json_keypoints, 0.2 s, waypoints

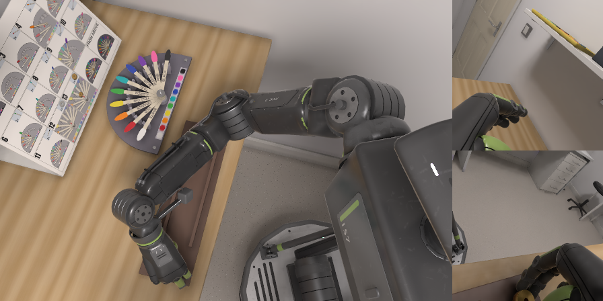R 405 -89 20, -1 0 -100, -33 94 0, 19, tips 16 30 124, 24 64 125, 6 64 125, -10 40 63, -21 39 57. L 492 131 412, 70 -62 -35, -65 -76 3, 96, tips 15 12 123, 21 -106 124, 4 -106 125, -13 -107 122, -28 -104 102. Base. Camera 309 59 1035, -6 -37 -93, -98 18 -1
{"right": {"points": [406.0, -88.5, 140.0, 411.0, -106.8, 20.0, 398.4, -70.5, 20.1], "thumb": [15.7, 30.4, 123.8], "index": [23.8, 63.8, 124.8], "middle": [5.7, 64.0, 125.1], "ring": [-10.2, 40.2, 63.0], "little": [-21.0, 39.2, 56.8]}, "left": {"points": [407.2, 205.4, 453.1, 454.0, 87.0, 413.6, 529.5, 175.0, 409.5], "thumb": [15.0, 12.0, 123.1], "index": [21.1, -105.6, 124.2], "middle": [4.0, -106.2, 125.3], "ring": [-12.6, -106.9, 121.5], "little": [-28.2, -104.4, 102.2]}, "base": [0.0, 0.0, 0.000]}

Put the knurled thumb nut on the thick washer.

{"right": {"points": [406.6, -90.2, 165.0, 409.3, -101.6, 45.0, 401.5, -79.1, 45.0], "thumb": [17.5, 48.5, 118.0], "index": [21.7, 53.8, 121.8], "middle": [5.9, 53.1, 121.0], "ring": [-10.2, 40.2, 60.6], "little": [-20.1, 40.0, 54.4]}, "left": {"points": [406.9, 205.4, 453.5, 453.7, 87.1, 413.7, 529.1, 175.1, 409.8]}}
